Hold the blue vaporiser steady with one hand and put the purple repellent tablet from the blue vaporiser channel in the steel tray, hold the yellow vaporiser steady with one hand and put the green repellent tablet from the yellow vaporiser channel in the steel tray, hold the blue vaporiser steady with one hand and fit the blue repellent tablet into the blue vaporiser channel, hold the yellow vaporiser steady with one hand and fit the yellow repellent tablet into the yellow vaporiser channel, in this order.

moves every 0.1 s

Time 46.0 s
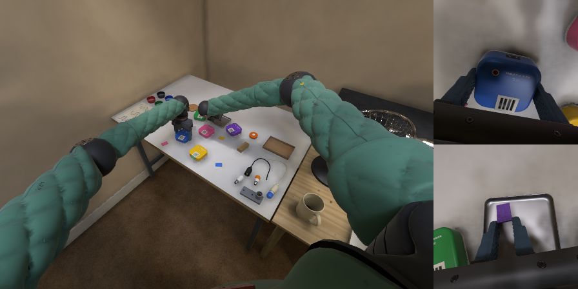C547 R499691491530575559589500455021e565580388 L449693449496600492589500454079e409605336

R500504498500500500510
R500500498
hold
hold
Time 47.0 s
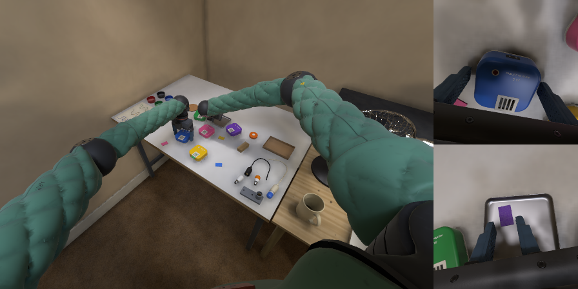C547 R499689491530575559589500455031e566579388 L449693449496600492589500454101e409605336

R495470484496501504540e507488501
R491470475492501507540e511487501 L499497498
R487472466489502510540e516490499 L500494498
R485473458487503512532e519493498 L500490498
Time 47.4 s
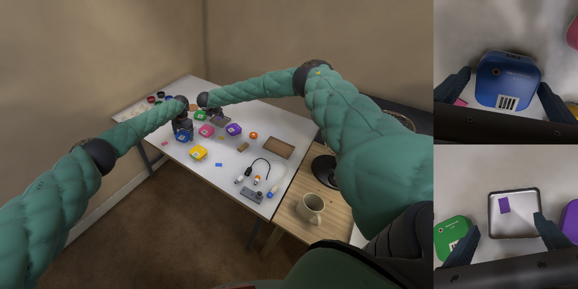C547 R496677482524583551588504453093e575570388 L449692449496600492589500454101e409605336

R484475455485503513500e519494497 L500483499
R483475454485502513500e517496497 L500476498501500499460
R483475453484502513500e517498496 L501470493502501498460
R483475453484503512500 L503468486504502497460
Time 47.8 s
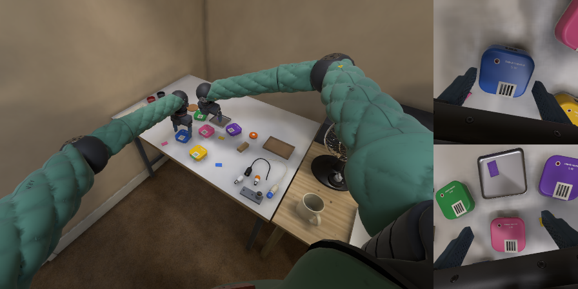C547 R490669465511593535586509449104e586565386 L449686449497600493589500454085e402602336

R483475453484503512500 L507467476507503494500
R482475452484503512500 L510467467509505492500e453503480
R483474453484503512500 L511468461511506491500e451505476
R483474454484503512500 L513467459512506490500e454507473
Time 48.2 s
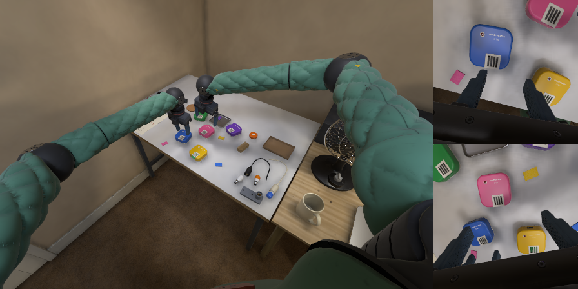C547 R483659446496599513581511443104e595565384 L452672438505600504586498449056e380602327

R484475454483503512500 L513468458512506490500e458510470
R484476454483503511500 L513468457513506490500e462509471
R485479459485503510500 L513468458513506490500
R487481464487502509500 L513469458513506490500
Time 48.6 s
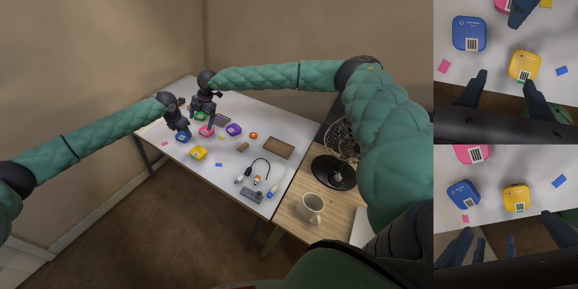C547 R476648426478597489577510437104e602566382 L459657419521595524580498440056e360604313

R491486474490502506500 L512471462512506492500
R494491484494501504500 L510475468510505493500
R496495491496500502500 L508482476507504495500
L505489484504502497500
